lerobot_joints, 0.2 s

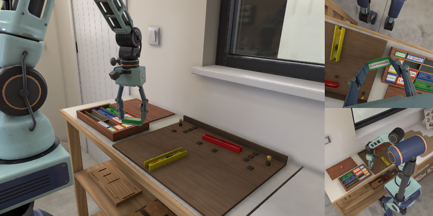R joints -9 17 9 123 -5 40 -11, 402 109 109, 1 -1 -100, -54 84 -1, 78. Torso joints 343. Base. Camera -46 -588 433, 61 72 -34, 76 -65 1
{"j1.pos": -9.0, "j2.pos": 16.7, "j3.pos": 8.9, "j4.pos": 123.2, "j5.pos": -5.1, "j6.pos": 40.4, "j7.pos": -11.2, "grip.pos": 56, "t1.pos": 343.3, "forward.pos": 0.0, "left.pos": 0.0, "turn_left.pos": 0.0}

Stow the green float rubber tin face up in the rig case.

{"j1.pos": -14.2, "j2.pos": 17.6, "j3.pos": 8.4, "j4.pos": 121.7, "j5.pos": -4.0, "j6.pos": 40.8, "j7.pos": 1.6, "grip.pos": 50, "t1.pos": 343.3, "forward.pos": 0.0, "left.pos": 0.0, "turn_left.pos": 0.0}
